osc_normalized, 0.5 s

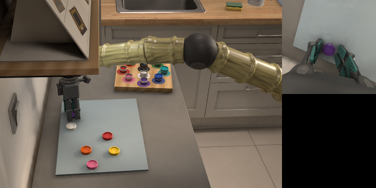R 909 -544 890, 0 0 -100, 0 100 0, 50. Camera 1083 715 1833, -28 -78 -56, -95 32 3

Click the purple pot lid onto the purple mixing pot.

[-0.003, 0.003, -0.004, 0.000, 0.000, 0.000, 0.36]
